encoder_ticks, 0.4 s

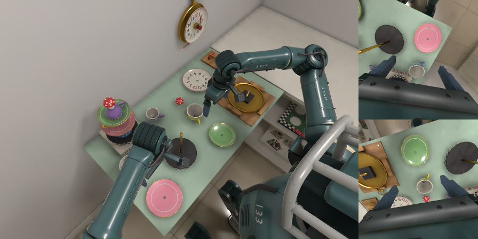R joints 115 47 -96 105 -71 97 -121, 426 -198 969, 0 0 -100, 0 100 0, 110. L joints 117 38 -92 105 -67 98 -103, 407 135 998, 2 1 -100, -15 99 1, 110. Torso joints 265. Base. Camera 229 232 1608, 34 -38 -86, -73 -68 1
3352,2582,958,3247,1245,3156,669,110,3378,2476,999,3245,1288,3165,879,110,265,0,0,2048

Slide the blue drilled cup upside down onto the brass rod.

3352,2582,958,3246,1245,3156,669,110,3334,2462,950,3139,1207,3132,955,110,265,0,0,2048
